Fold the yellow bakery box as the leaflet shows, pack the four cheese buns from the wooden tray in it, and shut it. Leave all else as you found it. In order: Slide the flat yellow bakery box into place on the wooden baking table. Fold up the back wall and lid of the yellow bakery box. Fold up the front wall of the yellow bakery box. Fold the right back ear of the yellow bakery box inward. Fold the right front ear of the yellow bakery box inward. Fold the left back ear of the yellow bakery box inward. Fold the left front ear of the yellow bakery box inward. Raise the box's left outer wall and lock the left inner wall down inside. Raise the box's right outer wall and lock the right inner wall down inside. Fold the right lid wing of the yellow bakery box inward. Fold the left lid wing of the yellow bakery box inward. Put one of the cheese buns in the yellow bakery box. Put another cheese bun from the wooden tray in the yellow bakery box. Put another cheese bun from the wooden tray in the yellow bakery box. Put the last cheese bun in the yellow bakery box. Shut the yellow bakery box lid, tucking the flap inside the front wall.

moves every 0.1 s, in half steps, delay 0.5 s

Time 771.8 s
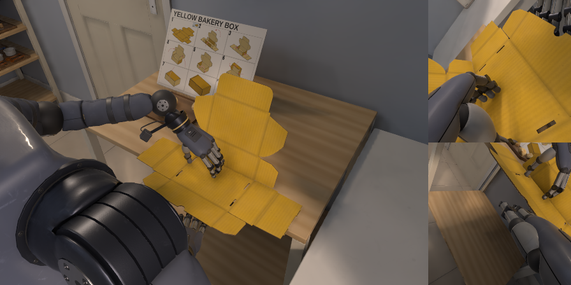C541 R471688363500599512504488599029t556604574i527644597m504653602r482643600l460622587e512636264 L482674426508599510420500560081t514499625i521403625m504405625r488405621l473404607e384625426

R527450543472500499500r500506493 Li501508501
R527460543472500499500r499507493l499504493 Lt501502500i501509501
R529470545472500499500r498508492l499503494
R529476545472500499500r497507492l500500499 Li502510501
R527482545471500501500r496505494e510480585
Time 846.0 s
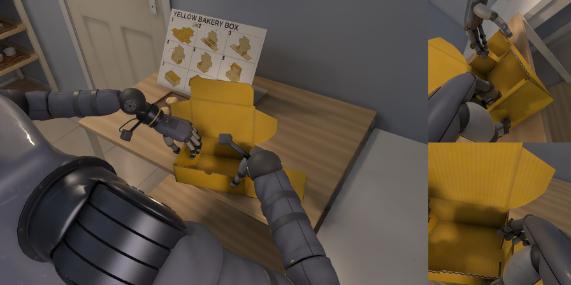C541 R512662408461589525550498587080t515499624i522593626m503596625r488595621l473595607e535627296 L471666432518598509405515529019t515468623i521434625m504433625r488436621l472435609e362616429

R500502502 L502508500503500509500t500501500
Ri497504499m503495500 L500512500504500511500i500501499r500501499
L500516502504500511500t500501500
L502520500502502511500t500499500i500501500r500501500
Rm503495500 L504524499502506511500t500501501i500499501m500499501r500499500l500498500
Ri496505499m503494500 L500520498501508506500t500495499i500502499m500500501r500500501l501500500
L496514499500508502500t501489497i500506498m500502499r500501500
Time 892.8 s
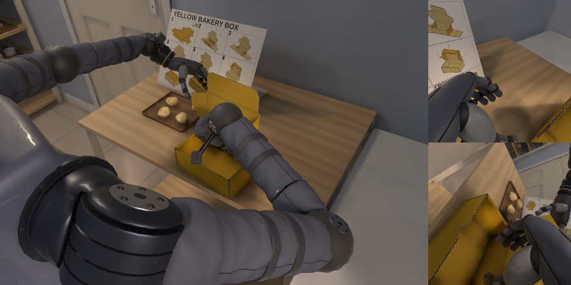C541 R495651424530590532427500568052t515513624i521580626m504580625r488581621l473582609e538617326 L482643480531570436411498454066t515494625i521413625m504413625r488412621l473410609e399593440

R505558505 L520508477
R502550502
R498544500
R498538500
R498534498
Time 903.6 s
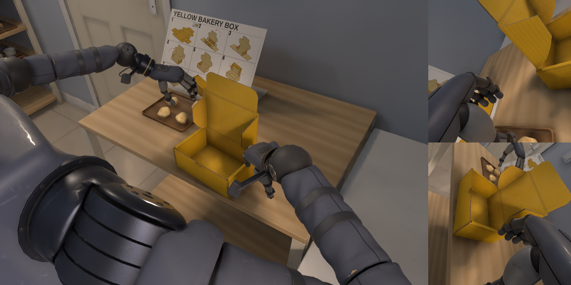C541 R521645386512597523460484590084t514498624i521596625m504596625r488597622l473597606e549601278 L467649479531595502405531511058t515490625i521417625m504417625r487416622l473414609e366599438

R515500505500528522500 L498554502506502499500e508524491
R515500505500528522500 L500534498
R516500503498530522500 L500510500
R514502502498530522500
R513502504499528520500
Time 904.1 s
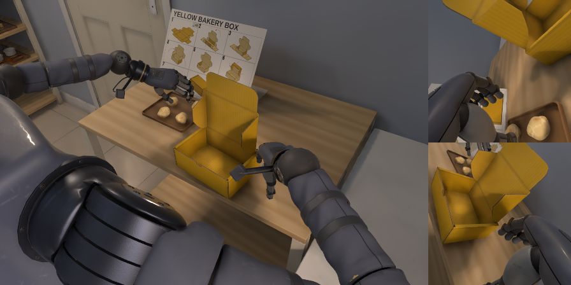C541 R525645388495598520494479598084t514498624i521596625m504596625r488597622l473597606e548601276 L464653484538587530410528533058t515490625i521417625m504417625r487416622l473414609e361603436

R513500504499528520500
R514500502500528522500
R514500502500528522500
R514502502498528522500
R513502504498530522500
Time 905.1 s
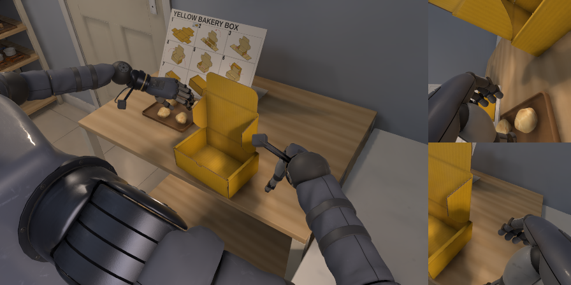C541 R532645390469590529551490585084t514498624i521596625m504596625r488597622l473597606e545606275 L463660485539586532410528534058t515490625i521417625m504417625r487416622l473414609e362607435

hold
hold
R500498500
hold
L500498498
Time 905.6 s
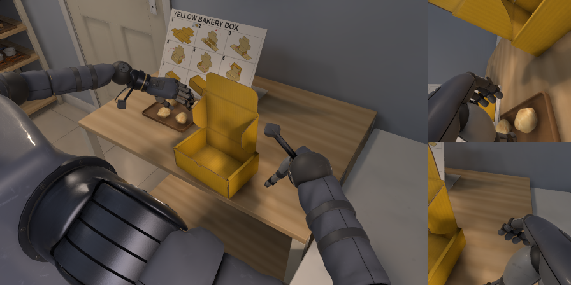C541 R534645391461585536569502572084t514498624i521596625m504596625r488597622l473597606e544609275 L463660485539586532410528534058t515490625i521417625m504417625r487416622l473414609e362607435

L499496496
L499496496
hold
hold
L500502500
L500516500
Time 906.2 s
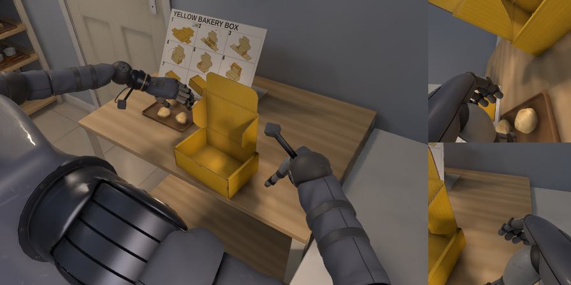C541 R534645391461585536569502572084t514498624i521596625m504596625r488597622l473597606e544609275 L463660485539586532410528534058t515490625i521417625m504417625r487416622l473414609e362607435

L500534500
L500540500
L500538500502498500500
L500532498
L500524500500500500500
L500514500
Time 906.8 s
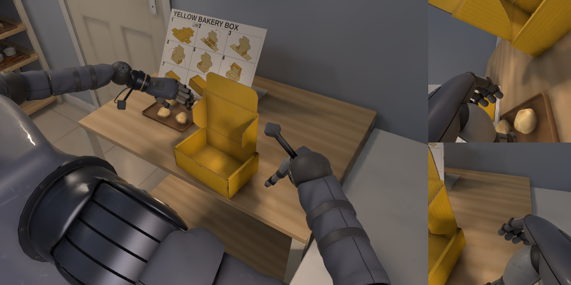C541 R534645391461585536569502572084t514498624i521596625m504596625r488597622l473597606e544609275 L463661484539586532410528534058t515490625i521417625m504417625r487416622l473414609e362607434

hold
hold
Lt502496500i500504500m500504500r500504500l500503500
Lt502488500i500512500m500512500r500512500l500511500
Li500512500m500512500r500512500
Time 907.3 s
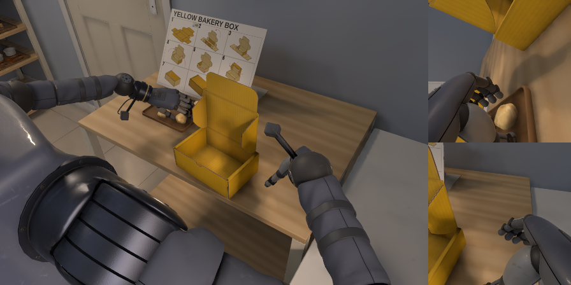C541 R534645391461585536569502572084t514498624i521596625m504596625r488597622l473597606e544609275 L463670484539586532410528534058t514489624i521417625m504417625r487416622l473414609e365612432

Lt502489500i500512500m500512500r500513499l499510500
Lt502492500i500505500m500505500r500506499l499504500
Lt502501500i500502500r500505500l500504500
Lt502497499i500503499m500500499r500503500l500505500
Lt502493498i500505498
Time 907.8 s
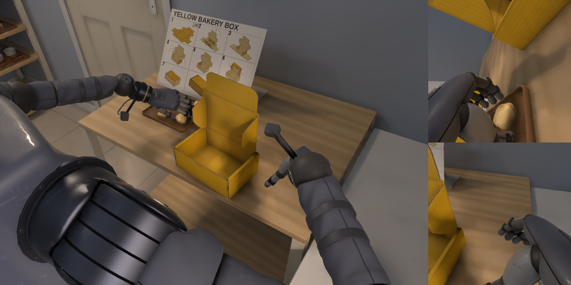C541 R534645391461585536569502572084t514498624i521596625m504596625r488597622l473597606e544609275 L463671484538586533410527534053t513487624i521419625m504419625r487418622l473417610e365612432

Li500504499
Lt502492499i499506499m500502500r500502500l500503500
Lm500503500
Lt502494499
Li500506499
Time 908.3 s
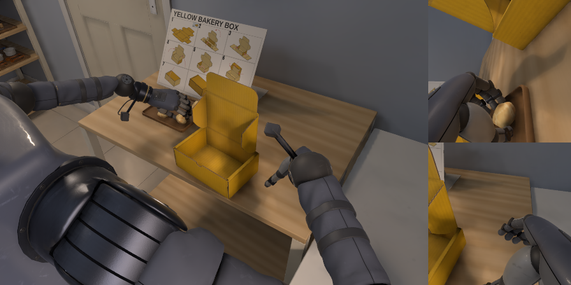C541 R534645391461585536569502572084t514498624i521596625m504596625r488597622l473597606e544609275 L463671484539586533410527534035t513479625i521429626m504431626r487433622l472429610e365613432

L500496500
L500468500
L500436500e479460517
L496414489502502502500t500495500i500504500m500501500
L489408472503506505500t499495500
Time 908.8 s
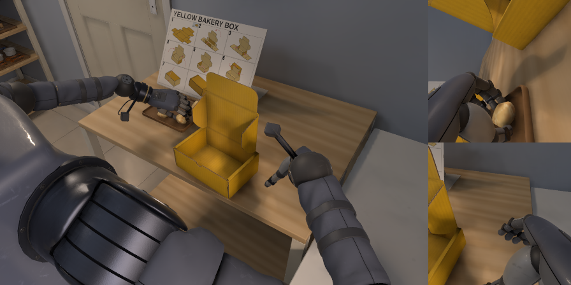C541 R534645391461585536569502572084t514498624i521596625m504596625r488597622l473597606e544609275 L463671484539586532410528534033t514478624i521429625m504431625r487436621l472435610e365613432

L479430442505510509500i500505499
L472458416506516513500
L468476403508518515500e450454496
L468484401509518516500t501493499
L475488398508518515500
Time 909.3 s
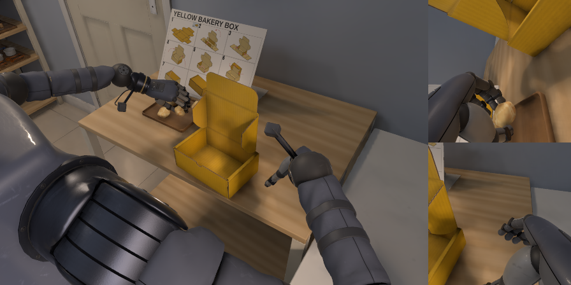C541 R534645391461585536569502572084t514498624i521596625m504596625r488597622l473597606e544609275 L463659483538586533410527535033t515479624i521429626m504432625r487436621l472435610e361605435

L485490396508518515500t501490498i499506499m500503499r500502500l500501500
L507492398506516513500i499507499
L531496402504512511500t501492499i499506499
L555500412503508507500t501494499
L574504425i500506499
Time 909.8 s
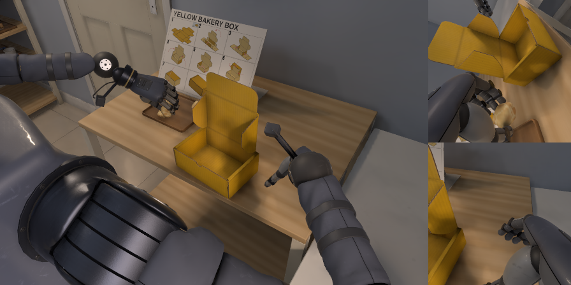C541 R534645391461585536569502572084t514498624i521596625m504596625r488597622l473597606e544609275 L455647461532588534413513548033t513479625i522430626m504432626r487436621l472435610e346592434

L582506433
L587508442498500502500m500502500e597530516
L592512469e602522511
L596514498
L582516518t500492499m500502499
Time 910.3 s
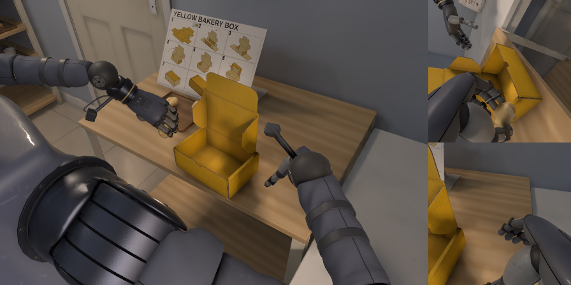C541 R534645391461585536569502572084t514498624i521596625m504596625r488597622l473597606e544609275 L458646436527589536419501559033t514478624i521429626m504432625r487438621l472436610e350592436

L560514526t500491499i500506499
L532506518
L509500506t501493499
Lt501494499
Li499506499
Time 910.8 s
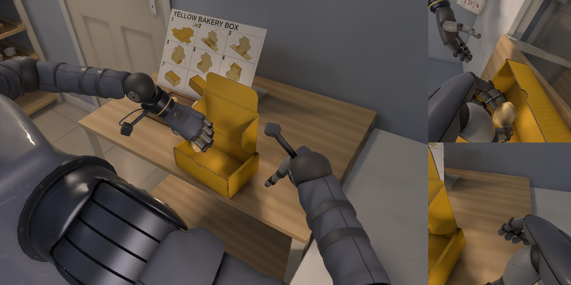C541 R534645391461585536569502572084t514498624i521596625m504596625r488597622l473597606e544609275 L482648422526590535420500560033t514479624i521430626m504432626r487438621l472436610e377600440

L500504502
L505524507
L508544512
L510560512
L510564514502502498500
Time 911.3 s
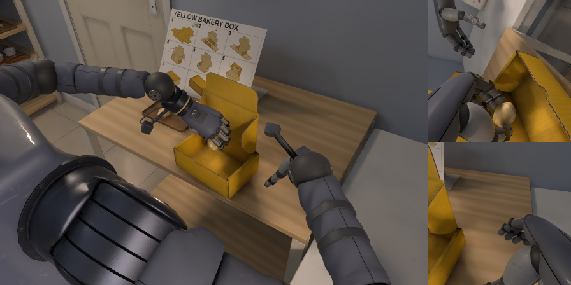C541 R534645391461585536569502572084t514498624i521596625m504596625r488597622l473597606e544609275 L493650426526590535420500560033t513478625i522430626m504432625r487438621l472436610e385601439

L507556509
L504542503
L500532500
L498526500t501495499i500504499m500501500
L500516500t500498500i500501500
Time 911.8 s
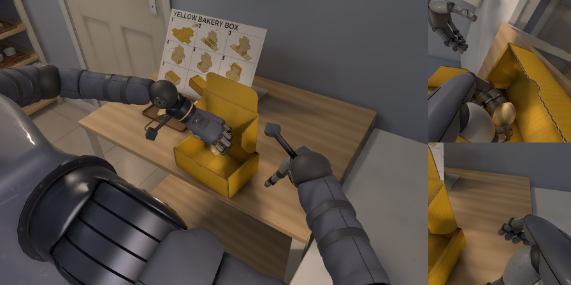C541 R534645391461585536569502572084t514498624i521596625m504596625r488597622l473597606e544609275 L494657428526590535420500560033t513479625i521430626m504432625r487438621l472436610e386604438

L500506500t500501500i500499500m500499500r500499500l500499500
Lt500502500i500497500m500498500r500497500l500497500
Lt500503500i500496500m500496500r500496500l500496500
Lt500504500i500495500m500496500r500495500l500495500
Lt501508500i500490500m500489500r500486500l500487500
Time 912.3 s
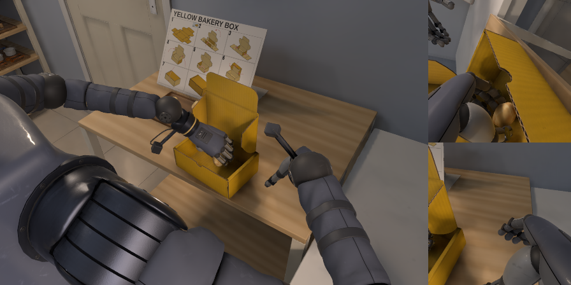C541 R534645391461585536569502572084t514498624i521596625m504596625r488597622l473597606e544609275 L496671430527590535420500561033t513479625i521430626m504432625r487438621l472436610e388609435

Lt502506500l501487500
Li500495500r500488500l500489499
Lt501500500
Li500501500
hold
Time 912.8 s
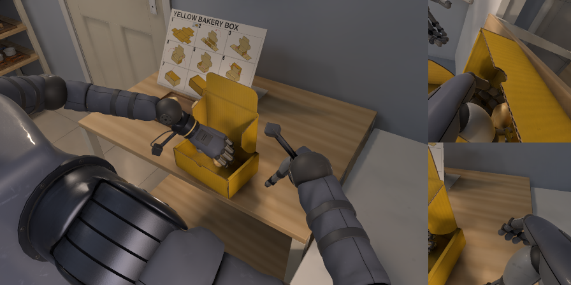C541 R534645391461585536569502572084t514498624i521596625m504596625r488597622l473597606e544609275 L496672430527590535420500561039t513482625i521427626m504429626r487435621l472432610e388610435

hold
L498468498
L497436495e493468517
L488416488
L473414479
L450428469
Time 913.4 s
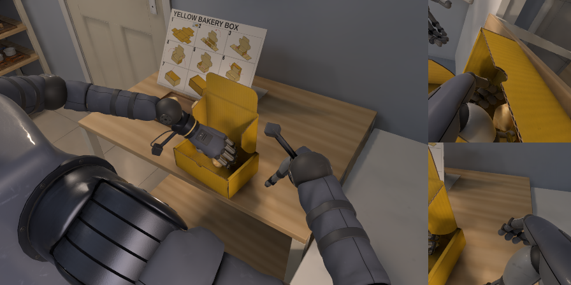C541 R534645391461585536569502572084t514498624i521596625m504596625r488597622l473597606e544609275 L496672430527590535420500560054t515487625i521419626m504419626r487419622l473417609e388610435

L427450463498498502500t500502500i500498500m500498500r500498500l500498500
L412470481497492504500
L408482507497486506500l500498500
L411488534495480507500
L418490553492478509500
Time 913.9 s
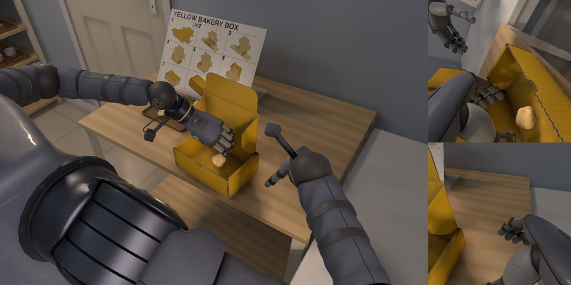C541 R534645391461585536569502572084t514498624i521596625m504596625r488597622l473597606e544609275 L493655427527589535420500560054t515487625i521419626m504419626r487418622l473417609e384602439

L424494566492476511500
L429494573494474511500
L440498581494474509500e457470491
L452500589492476509500
L467504596492478509500
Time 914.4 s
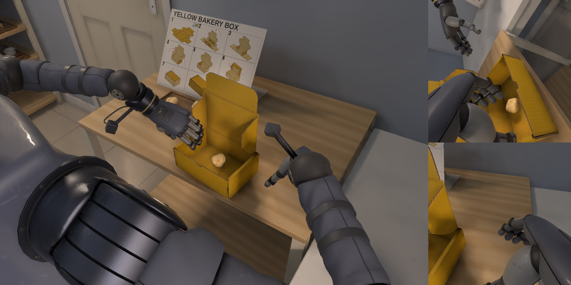C541 R534645391461585536569502572084t514498624i521596625m504596625r488597622l473597606e544609275 L472646424522591536416499554057t515489625i521417626m504417626r487417622l472414609e363597438

L481508600495478507500
L490510604495480505500
L497510603495482505500
L499512603495482505500
L499514603495482505500
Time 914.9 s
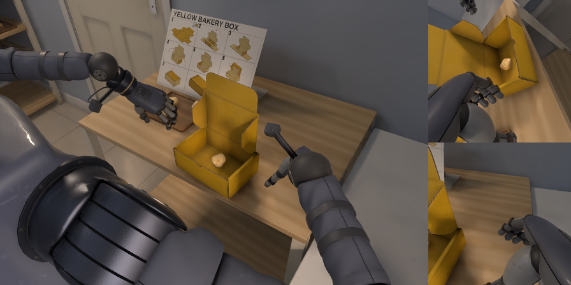C541 R534645391461585536569502572084t514498624i521596625m504596625r488597622l473597606e544609275 L452645444506594533406494533057t515489625i521417626m504417626r487417622l472414609e348589436

L497518599495482505500
L497528589495484505500e555508511
L499544557498490502500e541512507
L500554522502496500500
L500536502
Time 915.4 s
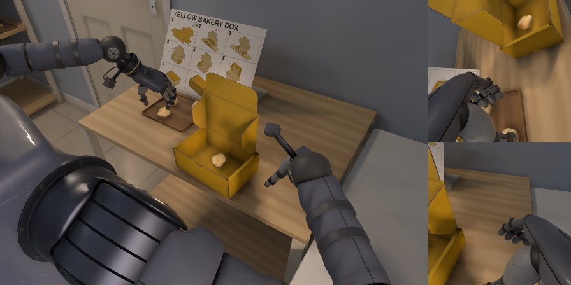C541 R534645391461585536569502572084t514498624i521596625m504596625r488597622l473597606e544609275 L447648475493596526401489513057t515489625i521417626m504417626r487417622l472414609e355590438

L498510498
hold
hold
L500522500
L500542502
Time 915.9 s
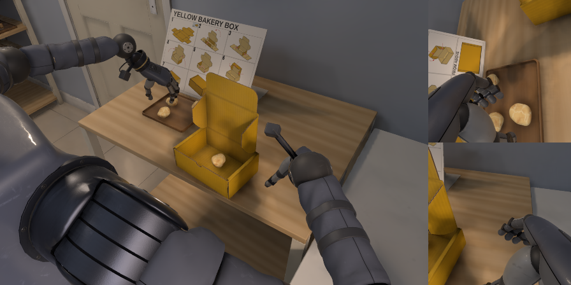C541 R534645391461585536569502572084t514498624i521596625m504596625r488597622l473597606e544609275 L446656494487597520401487502057t515489625i521417626m504417626r487417622l472414609e367594440

L502544500
L502536500500500500500
L500532500
L500526500
L500516498
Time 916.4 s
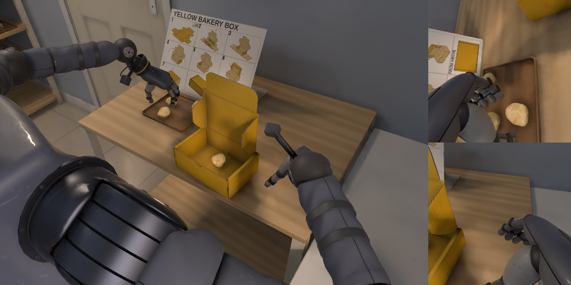C541 R534645391461585536569502572084t514498624i521596625m504596625r488597622l473597606e544609275 L446661494487597521401487502057t515489625i521417626m504417626r487417622l472414609e367595440

hold
Li500498500
Lt500496500i500504500m500505500r500504500l500505500
Lt500488500i500512500m500512500r500512500l500513500
Lm500512500r500512500l500513500
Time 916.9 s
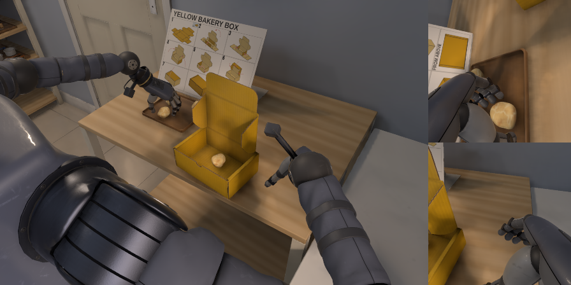C541 R534645391461585536569502572084t514498624i521596625m504596625r488597622l473597606e544609275 L447671494487597521401487502057t515489625i521418626m504417626r487417622l472414609e370600439

Lt500489500i500513500m500512500r500512500l500511500
Lt500501499i500503499m500501499r500506500
Lt501496499i500503499m500501499r500504500
Lt501491498i500503499
Ll500501500
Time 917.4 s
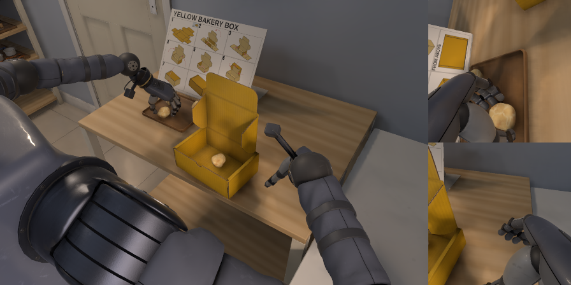C541 R534645391461585536569502572084t514498624i521596625m504596625r488597622l473597606e544609275 L447671494488597521401487502042t515482625i521425626m504425626r487424622l472423609e370600439

Li500505500m501502500r500502500l500502500
Li500505499m501503499
hold
L498498500m500503499
L498472500
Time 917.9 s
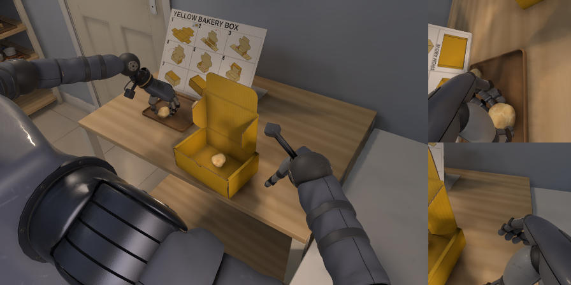C541 R534645391461585536569502572084t514498624i521596625m504596625r488597622l473597606e544609275 L447671494487597521401487502037t515480624i521429626m504428625r487433622l473431609e370600439

L500440500t501494499
L501416492498502500500t500497500i500503500r500501500l500501500e480458509
L500408478496506499500m500501500r500498500l500499500
L500426449494512499500t499500501m500502501r500498500
L502458440492514499500m500500501
L502486466
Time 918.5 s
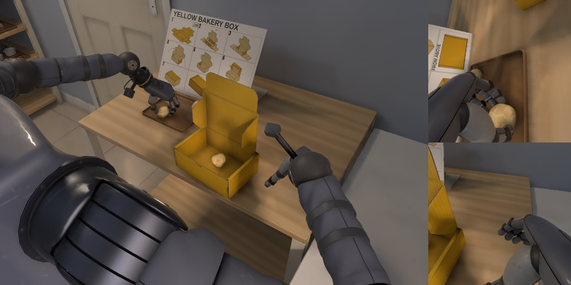C541 R534645391461585536569502572084t514498624i521596625m504596625r488597622l473597606e544609275 L446671493487597521401486502034t515478624i521430625m504429625r487435622l473433609e369599439

Lt500498500i500501500m500501500
Lt500499500i500500501
Lt500497500i500501500
Lt500499500i500499500m500502500
L500502502t500505500i500495500m500496500r500495500l500495500
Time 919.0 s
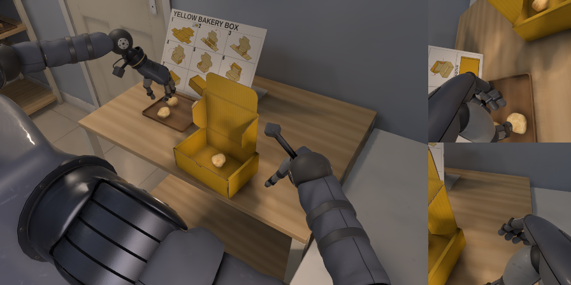C541 R534645391461585536569502572084t514498624i521596625m504596625r488597622l473597606e544609275 L447650486489598519401487508026t515474624i521434625m504432625r487434622l473432609e362591440

L499510508501504496500i500494500m500496500
L498518514501510494500t500505500i500495500m500496500r500495500l500495500
L495522517501510494500t500505500i500495500m500496500r500496500l500495500
L497522518501510492500t500505500i500495500m500495500r500496500l500495500
L497524518501510492500t500506500i500495500m500494500r500495500l500495500
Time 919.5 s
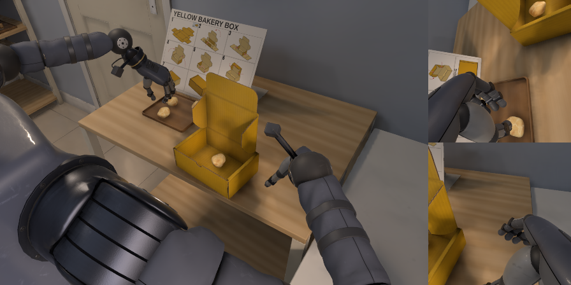C541 R534645391461585536569502572084t514498624i521596625m504596625r488597622l473597606e544609275 L447650483490598518401488510022t515471624i521435625m504433625r487434622l473432609e361591440

L497524518501510492500i500496500l500496500
L497524518501510494500t500505500i500495500m500495500r500495500l500495500
L495524517501510494500t500504500
L497534516501510494500
L498542514501508494500
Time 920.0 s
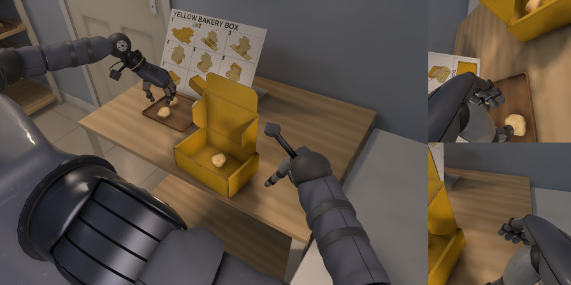C541 R534645391461585536569502572084t514498624i521596625m504596625r488597622l473597606e544609275 L447654487496598519402492518038t515480624i521426626m504426625r487426622l473424609e362594439

L499542508
L498540502500502500500
L500534498
L500526500
L500514500
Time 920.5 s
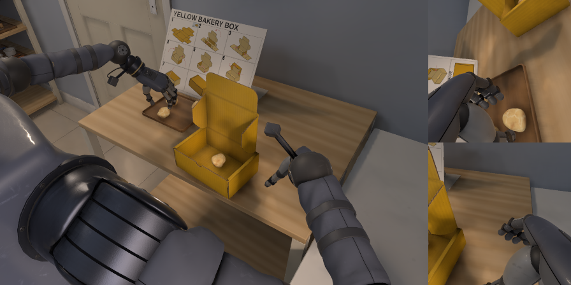C541 R534645391461585536569502572084t514498624i521596625m504596625r488597622l473597606e544609275 L446662492504598520404499527051t515486624i521420625m504420626r487420622l473418609e366599438

hold
Lt500497500i500502500m500502500r500502500l500502500
Lt500489500i500510500m500510500r500510500l500510500
Lt500487500i500512500m500512500r500512500l500512500
Lt500493500i500512500m500508500r500511500l500511500
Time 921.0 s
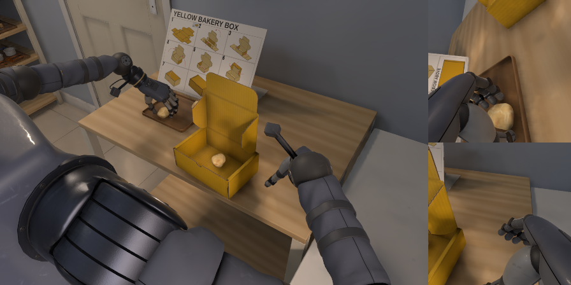C541 R534645391461585536569502572084t514498624i521596625m504596625r488597622l473597606e544609275 L446672493506598520404500529052t515486624i521420625m504420626r487420622l473417609e371604437

Lt500498499i500497499m500501498r500501500l500501500
Lt500493498i500496499m500501498
hold
L500502500t500492499i500501500m500505499r500502500l500502500
Li500503500m500507499
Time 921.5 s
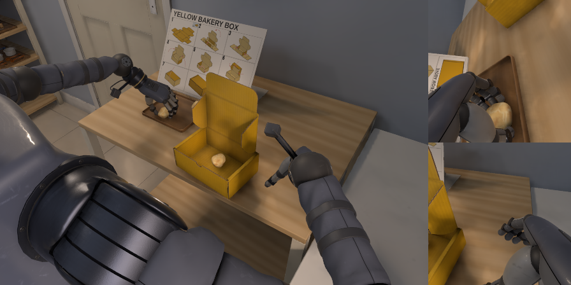C541 R534645391461585536569502572084t514498624i521596625m504596625r488597622l473597606e544609275 L446672493506598520404500529040t515481625i521427626m504425626r487428622l473426609e371605437

hold
Li500502500
hold
L500480500t500496499i500503500r500501500l500501500
L500450500t500497499i500504500r500502500l500502500e482472509
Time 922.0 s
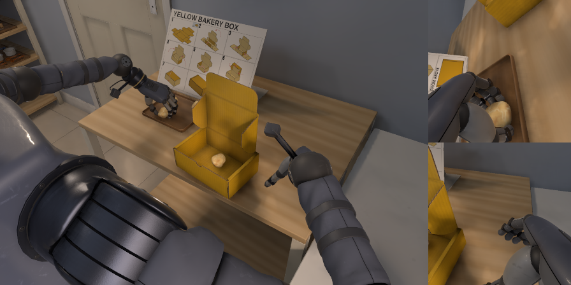C541 R534645391461585536569502572084t514498624i521596625m504596625r488597622l473597606e544609275 L446672493506598520404500529039t515479624i521426625m504424625r487429622l473428609e371605437

L501422496t500499500i500502500e472460511
L500406486e468458511
L501416460496504501500l500501500e464462506
L503438432491508505500
L505464412489508506500r501502499
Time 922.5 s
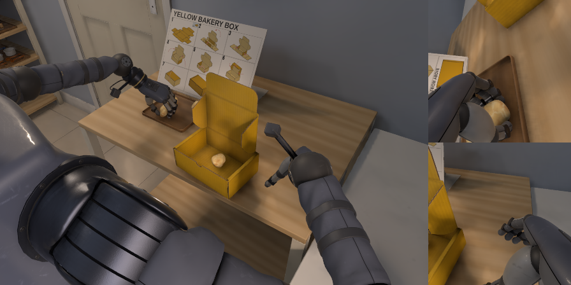C541 R534645391461585536569502572084t514498624i521596625m504596625r488597622l473597606e544609275 L446671493506598520404500529029t515473623i521429625m504430624r487432622l473430609e370604437

L506480404489510506500m500501500
L507488400489510506500t500498500i500501500
L507488400489510506500t500497500l500501500
L511490400489510506500m500501500r500501500
L519492402489508504500t500496499i500502500m500502500e502494502
